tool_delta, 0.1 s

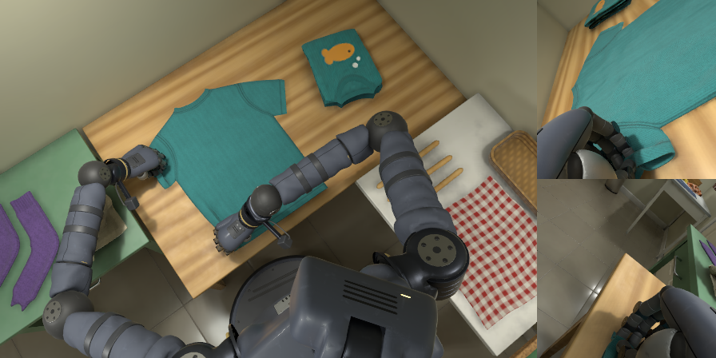R -81 1175 142, -2 100 -1, -81 -2 -59, 0, tips 16 47 119, 20 60 124, 4 60 123, -12 62 122, -28 63 109. L -309 1176 337, 2 100 1, -72 2 -69, 0, tips 16 -48 118, 21 -60 123, 4 -58 122, -12 -62 122, -28 -64 110. Base. Camera 1990, 0 96 26, 100 0 0

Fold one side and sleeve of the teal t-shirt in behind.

R500498500t503519490i500483494m500494498r500496500l500496500 L500497500t502486493i499515495m500503500r500504500l500503500 B500500500
